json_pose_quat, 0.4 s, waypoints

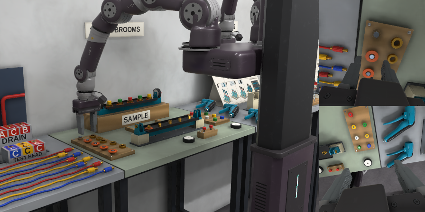R 377 -356 1076, 0 0 -100, 0 -100 0, 94. L 498 333 868, 1 0 -100, 0 -100 0, 45. Base. Camera -739 1107 1298, 71 -66 -23, -68 -73 0
{"right": {"position": [0.377, -0.356, 1.076], "rotation": [0.000, -1.000, 0.000, 0.001], "gripper": 0.094}, "left": {"position": [0.498, 0.333, 0.868], "rotation": [0.001, 1.000, -0.002, 0.005], "gripper": 0.045}, "base": [0.000, 0.000, 0.000]}

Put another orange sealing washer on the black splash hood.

{"left": {"position": [0.498, 0.332, 0.833], "rotation": [0.001, 1.000, -0.001, 0.005]}}
